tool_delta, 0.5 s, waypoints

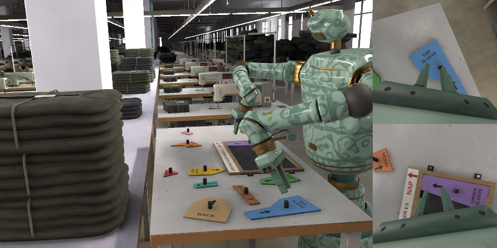R 237 416 1608, -18 92 36, 89 0 46, 28. L 283 432 978, 41 88 -24, -50 1 -86, 27. Base. Camera 491, -1 23 97, 100 3 0

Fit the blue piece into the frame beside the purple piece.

R530361501521474437500 L495515497500500500500 B500500500
